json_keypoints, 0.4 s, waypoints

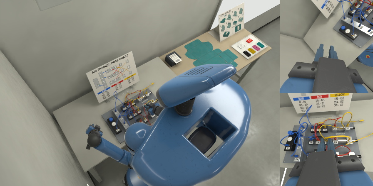R 360 -142 185, 78 -2 -63, 1 -100 4, 12. L 432 283 306, 60 -31 -74, -79 -37 -49, 22. Base. Camera -129 447 1586, 37 -38 -85, -68 -74 4
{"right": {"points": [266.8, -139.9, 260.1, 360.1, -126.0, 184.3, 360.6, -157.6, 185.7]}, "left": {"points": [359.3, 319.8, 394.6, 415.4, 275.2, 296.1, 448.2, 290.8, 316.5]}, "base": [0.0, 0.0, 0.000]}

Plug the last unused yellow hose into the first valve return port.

{"right": {"points": [253.2, -113.6, 209.2, 325.7, -94.3, 114.9, 328.3, -114.3, 115.0]}, "left": {"points": [359.8, 320.5, 394.4, 415.7, 275.8, 295.9, 448.6, 291.4, 316.2]}, "base": [0.0, 0.0, 0.001]}
